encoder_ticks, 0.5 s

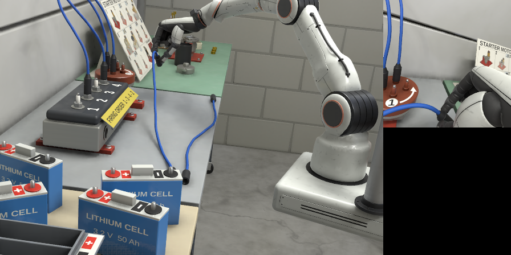R joints 33 42 63 37 49 -58, 824 -310 176, 28 26 -92, 95 -21 23, 5, tips 19 48 176, 24 84 179, 9 64 88, -15 61 79, -31 60 72. Torso joints 530. Base. Camera -115 1384 592, 39 -86 -34, -89 -44 9
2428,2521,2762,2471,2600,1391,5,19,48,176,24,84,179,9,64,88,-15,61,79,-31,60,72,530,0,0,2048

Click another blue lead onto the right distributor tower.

2405,2616,2605,2474,2647,1651,0,28,85,161,29,47,162,9,64,88,-15,62,79,-30,59,72,530,0,0,2048
